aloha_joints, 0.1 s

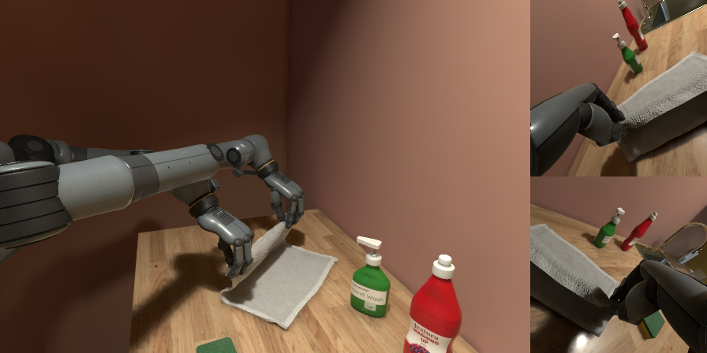R joints 100 24 -86 73 -116 89 -81, 599 68 1006, 5 -4 -100, 88 -48 7, 0, tips 16 34 123, 24 50 125, 6 50 124, -13 47 121. L joints 50 57 -34 84 72 -63 -2, 714 278 1009, 6 -3 -100, -88 48 -6, 0, tips 17 -36 124, 24 -52 125, 6 -52 125, -13 -48 121. Torso joints 650. Camera 666 -574 1427, -1 95 -32, 100 1 0
[0.881, 0.988, -0.591, 1.457, 1.265, -1.098, -0.026, 0.00, 0.017, -0.036, 0.124, 0.024, -0.052, 0.125, 0.006, -0.052, 0.125, -0.013, -0.048, 0.121, 1.753, 0.414, -1.494, 1.268, -2.017, 1.545, -1.417, 0.00, 0.016, 0.034, 0.123, 0.024, 0.050, 0.125, 0.006, 0.050, 0.124, -0.013, 0.047, 0.121, 0.650]

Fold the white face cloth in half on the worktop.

[0.970, 0.857, -0.655, 1.258, 1.233, -1.048, -0.093, 0.00, 0.023, -0.078, 0.100, 0.022, -0.024, 0.110, 0.006, -0.038, 0.117, -0.013, -0.048, 0.121, 1.706, 0.410, -1.521, 1.172, -2.048, 1.459, -1.482, 0.00, 0.023, 0.076, 0.101, 0.022, 0.024, 0.111, 0.006, 0.037, 0.117, -0.012, 0.047, 0.121, 0.650]
